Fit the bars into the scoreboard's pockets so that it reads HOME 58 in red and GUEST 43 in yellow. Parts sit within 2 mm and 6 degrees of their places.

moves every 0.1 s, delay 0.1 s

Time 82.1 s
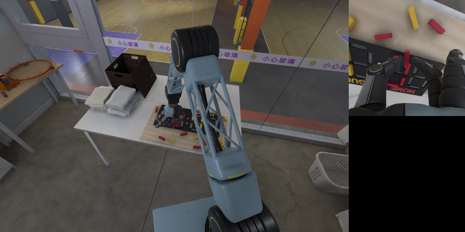C547 R500710437500600500400500503009t500483676i530611668m500515678r470617664e513549367

R532505522501513500500
R526506518501510500500
R515506510500506500500
R506505504500503500500
hold
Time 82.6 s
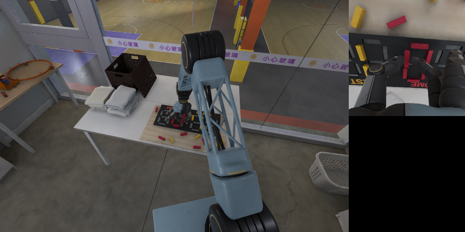C547 R513713446500600500402500522009t500483676i530611668m500515678r470617664e520555373

R500501500
hold
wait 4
R500504500
R500508500
R500510500
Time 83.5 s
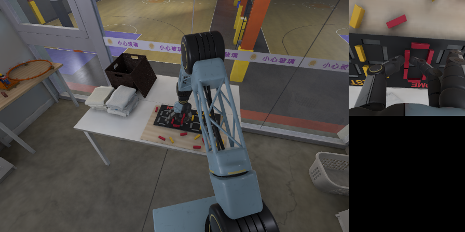C547 R513714446500600500403500522009t500483676i530611668m500515678r470617664e520556374

R500508500e495506503
R500505500e496503501
R500503500
R501502500
hold
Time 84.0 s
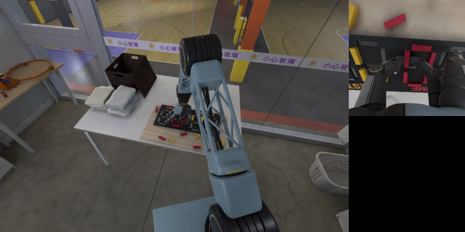C547 R513718446500600500403500523009t500483676i530611668m500515678r470617664e519558375

hold
R500500500
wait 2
Rt500502499i500503498m500497499
Rt500501500i500501500m500499500
Rt500499500m500501500
hold
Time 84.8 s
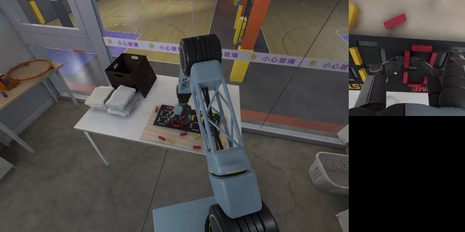C547 R513718446500600500403500522010t500483676i530612667m500516678r470617664e519558375

Rt500498500i500498501m500501500
Rt500498500i500497502m500501500
Rt500496500i500497502m500503500
Rt500496500m500502500
Rt500496500i500499501
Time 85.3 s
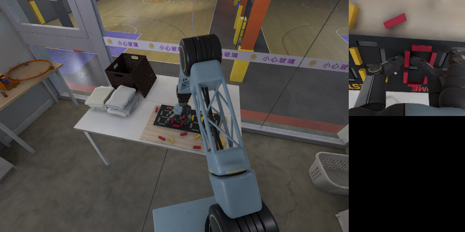C547 R513718446500600500403500522014t500480676i530609669m500518679r470617664e519558375

hold
R500497500t500497500m500502500
R500492500t500499500i500502499
R501487496500498500500i500508494r500503497
R501484488500494500500t500501500i500510493r500505495
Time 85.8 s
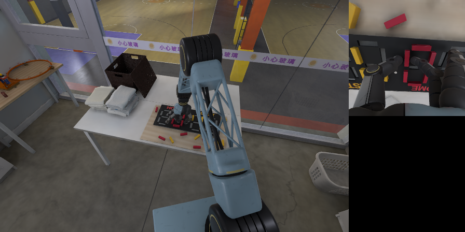C547 R513717446500600500403500522021t500476676i530609670m500520679r470617664e519557375

R502485479500490500500t500498499i500506495m500503499
R503490472500486500500t500495499i500506495m500506499r500505496
R503497467500484500500t500491500i500508493m500509500r500503497
R503500467500484500500t500489500m500511500r500505496
R503502470499485500500t500488500i500505495m500511500r500506495
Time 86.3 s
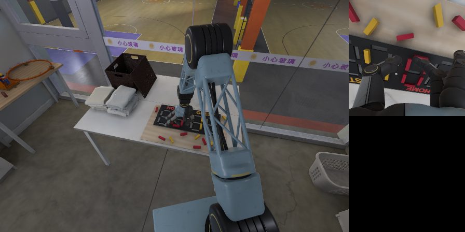C547 R514711434500600501400500502030t500472676i530619662m500526678r470619662e523547368

R503504475499488500500t500490500m500510500
R501505483499492500500t500493500i500502499
R501504492500496500500
R501504497
hold
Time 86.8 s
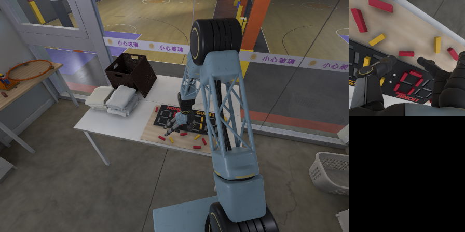C547 R515713423500600500402500483055t500460676i530625656m500538678r470624658e526544366

hold
hold
R500500500
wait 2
R500505500
R500510500
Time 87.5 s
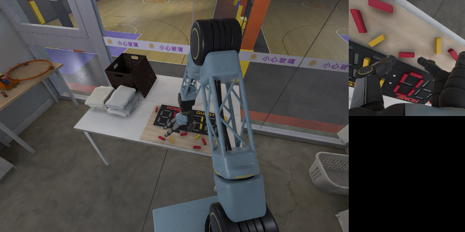C547 R515714423500600500402500483056t500459676i530625657m500539678r470624658e526544366

R500513500
R500513499
R500511499
R500507500
R500503500
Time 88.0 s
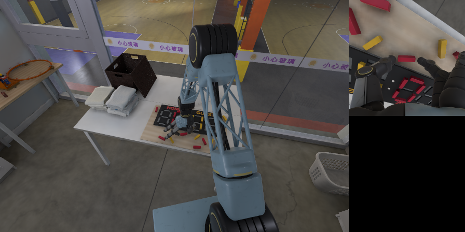C547 R515720423500600500402500483056t500459676i530625657m500539678r470624658e526548370

hold
Rt500502500m500498500
Rt500505500m500495500
hold
R500501500t500505500m500495500
Rt500505500m500495500
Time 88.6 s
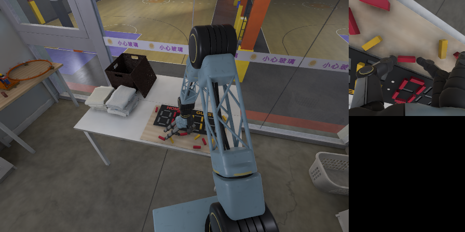C547 R515721423500600500402500483049t500462676i530625657m500535678r470624658e526549370

Rt500501500m500499500
Rt500503499i500497502m500495499r500499500
Ri500494505r500497503
Ri500493506r500496503
Ri500493506m500495499r500498502
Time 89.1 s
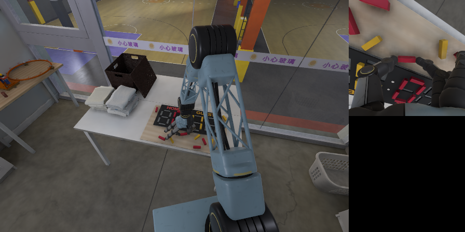C547 R515721423500600500402500483046t500464676i530621660m500533678r470620661e526549370

Ri500492506r500498502
Ri500495503r500496503
Ri500497502r500498502
R500498500i500498501
R500492500
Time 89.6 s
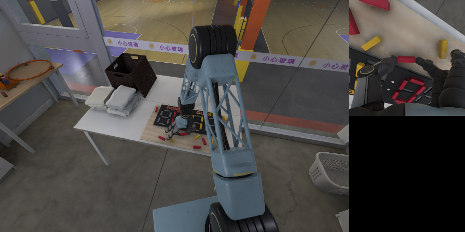C547 R515721423500600500402500483046t500464676i530613666m500533678r470614666e526549370

R499484501500499500500
R495476506500495500500e497487489
R490474513500491500500e496489490
R483480521500487500500e498497497
R479488527500483499500e498506505
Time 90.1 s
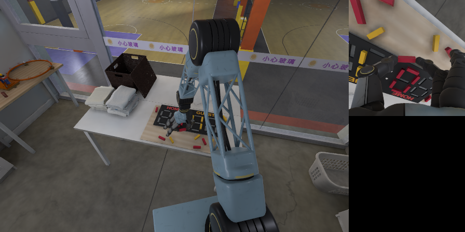C547 R512711427500600500404500473046t500464676i530611667m500533678r470615665e525544366

R477495529499482499500e497513510
R477499529500482500500e497516512
R477501529500482501500
R477500529501482500500
R478500529501482500500
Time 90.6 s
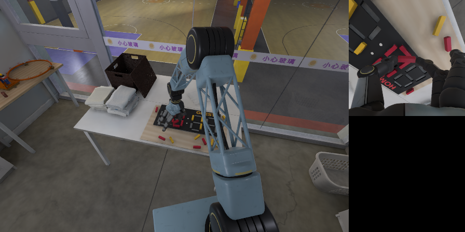C547 R500709442500600499418500442046t500464676i530611667m500533678r470615665e524551371

R477500528500481500500
R478500529500481500500
R477501529501482501500
R477500529501482501500
R477500529501482500500
